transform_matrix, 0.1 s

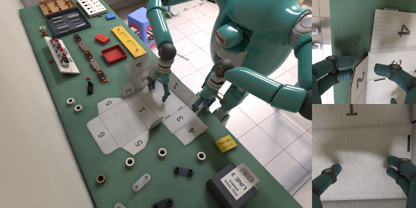R 519 -48 29, 21 2 -98, 6 -100 -1, 80, tips 0 -49 146, 12 48 147, -12 48 147. L 411 140 33, 28 -1 -96, 96 4 28, 31, tips 0 24 129, 12 -24 131, -12 -23 130. Base. Camera 842 424 751, -32 -48 -82, -83 56 -1
right matrix: 0.976 0.057 0.210 0.519 0.054 -0.998 0.020 -0.048 0.211 -0.008 -0.977 0.029; gripper: 0.080; thumb: 0.000 -0.049 0.146; index: 0.012 0.048 0.147; middle: -0.012 0.048 0.147
left matrix: -0.038 0.960 0.277 0.411 0.999 0.043 -0.010 0.140 -0.022 0.276 -0.961 0.033; gripper: 0.031; thumb: 0.000 0.024 0.129; index: 0.012 -0.024 0.131; middle: -0.012 -0.023 0.130
base: 0.000 0.000 0.000

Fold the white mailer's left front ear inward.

right matrix: 0.976 0.057 0.210 0.519 0.054 -0.998 0.021 -0.048 0.211 -0.010 -0.977 0.018; gripper: 0.079; thumb: 0.000 -0.049 0.145; index: 0.012 0.048 0.146; middle: -0.012 0.048 0.146
left matrix: -0.039 0.960 0.277 0.420 0.999 0.043 -0.010 0.140 -0.022 0.276 -0.961 0.023; index: 0.012 -0.023 0.131
